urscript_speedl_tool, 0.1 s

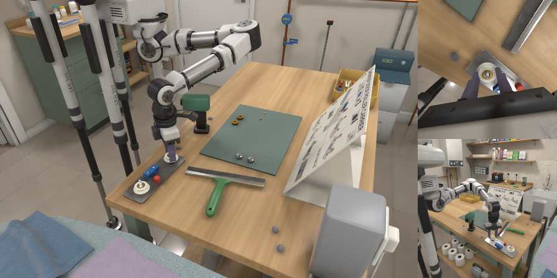R -144 586 742, 0 100 0, 39 0 -92, 36. Base. Camera 628, -2 58 81, 100 3 0

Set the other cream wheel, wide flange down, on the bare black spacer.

speedl(in_tool([-0.001, 0.001, 0.026, 0.00, 0.00, 0.00]), a=5)
rq_move(255)
set_base([0.000, 0.000, 0.00])
